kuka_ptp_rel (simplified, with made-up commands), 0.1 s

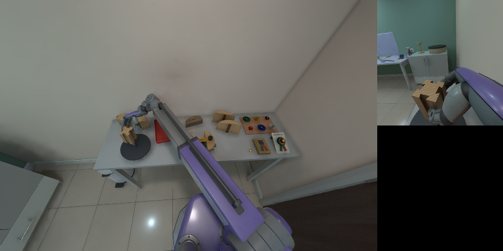R joints -53 88 251 61 -88 -36, 322 679 178, -72 -5 -69, -17 98 11, 51, tips 15 13 123, 21 79 123, 4 79 123, -13 72 120, -28 74 108. Torso joints 616. Base. Camera 27 198 789, 58 20 -79, 33 -94 0

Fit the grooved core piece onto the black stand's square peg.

PTP_REL {A1 -0.42, A2 0.03, A3 14.1, A4 -1.28, A5 -3.20, A6 -0.55}
GRIP(36.5)
